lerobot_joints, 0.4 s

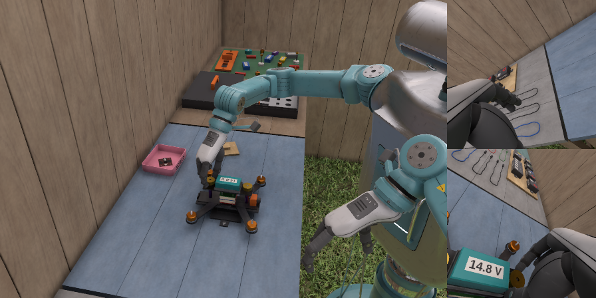R joints 76 55 -62 104 74 -63 7, 561 -226 105, 0 0 -100, 79 61 0, 14, tips 14 27 125, 17 68 125, 7 45 63. L joints 92 50 -55 140 69 -109 78, 425 187 227, 0 0 -100, -100 0 0, 96, tips 15 12 123, 21 -106 124, 4 -106 125. Torso joints 229. Base. Camera 737 564 744, -22 -80 -55, -97 25 1
{"right_j1.pos": 76.1, "right_j2.pos": 55.4, "right_j3.pos": -61.6, "right_j4.pos": 104.2, "right_j5.pos": 73.7, "right_j6.pos": -63.2, "right_j7.pos": 7.1, "right_grip.pos": 15, "right_thumb_x.pos": 13.8, "right_thumb_y.pos": 27.3, "right_thumb_z.pos": 124.5, "right_index_x.pos": 17.0, "right_index_y.pos": 68.4, "right_index_z.pos": 125.2, "right_middle_x.pos": 6.7, "right_middle_y.pos": 45.0, "right_middle_z.pos": 62.8, "left_j1.pos": 92.3, "left_j2.pos": 50.3, "left_j3.pos": -55.2, "left_j4.pos": 140.3, "left_j5.pos": 69.1, "left_j6.pos": -108.5, "left_j7.pos": 77.8, "left_grip.pos": 100, "left_thumb_x.pos": 15.2, "left_thumb_y.pos": 12.0, "left_thumb_z.pos": 123.1, "left_index_x.pos": 21.2, "left_index_y.pos": -105.7, "left_index_z.pos": 124.2, "left_middle_x.pos": 4.1, "left_middle_y.pos": -106.2, "left_middle_z.pos": 125.3, "t1.pos": 228.5, "forward.pos": 0.0, "left.pos": 0.0, "turn_left.pos": 0.0}

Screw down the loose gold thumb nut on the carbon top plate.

{"right_j1.pos": 76.8, "right_j2.pos": 55.4, "right_j3.pos": -61.2, "right_j4.pos": 104.3, "right_j5.pos": 74.2, "right_j6.pos": -64.0, "right_j7.pos": 7.2, "right_grip.pos": 18, "right_thumb_x.pos": 14.8, "right_thumb_y.pos": 24.3, "right_thumb_z.pos": 124.5, "right_index_x.pos": 16.0, "right_index_y.pos": 68.4, "right_index_z.pos": 125.2, "right_middle_x.pos": 6.7, "right_middle_y.pos": 44.6, "right_middle_z.pos": 70.2, "left_j1.pos": 92.3, "left_j2.pos": 50.3, "left_j3.pos": -55.2, "left_j4.pos": 140.3, "left_j5.pos": 69.1, "left_j6.pos": -108.5, "left_j7.pos": 77.8, "left_grip.pos": 100, "left_thumb_x.pos": 15.2, "left_thumb_y.pos": 12.0, "left_thumb_z.pos": 123.1, "left_index_x.pos": 21.2, "left_index_y.pos": -105.7, "left_index_z.pos": 124.2, "left_middle_x.pos": 4.1, "left_middle_y.pos": -106.2, "left_middle_z.pos": 125.3, "t1.pos": 228.5, "forward.pos": 0.0, "left.pos": 0.0, "turn_left.pos": 0.0}
